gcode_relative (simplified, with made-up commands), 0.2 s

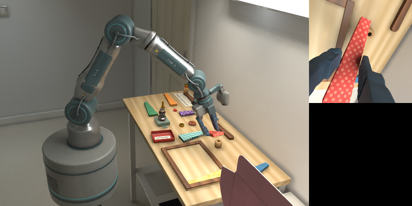R 427 -463 134, 27 -29 -92, 87 -33 36, 36. Base. Camera -595 -1108 844, 63 64 -45, 72 -70 1

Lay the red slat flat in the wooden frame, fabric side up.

G91 G1 X-9.8 Y14.9 Z-0.5 A-1.5 B5.9 C15.1 S29.9
